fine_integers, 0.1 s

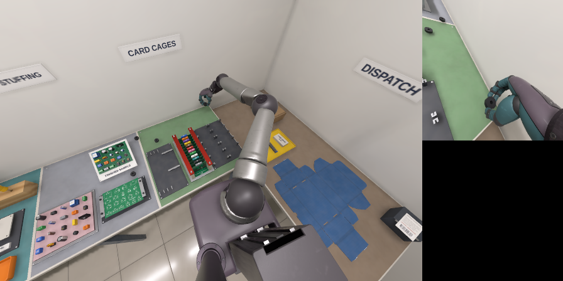R 743 -98 133, 0 0 -100, 75 66 0, 21, tips 15 29 124, 24 66 125, 6 65 125, -10 40 58, -21 40 53. Base. Camera 9 128 824, 52 -19 -84, -34 -94 0
74337,-9829,13307,12905,28617,-47,2125,1491,2899,12352,2387,6588,12480,622,6461,12464,-970,4046,5768,-2130,4014,5251,0,0,0

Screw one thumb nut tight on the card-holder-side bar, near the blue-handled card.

69660,-4918,13920,7874,30395,-39,643,1615,4264,11958,2276,5835,12287,605,5822,12243,-982,4080,5697,-2077,4028,5233,0,-2,0
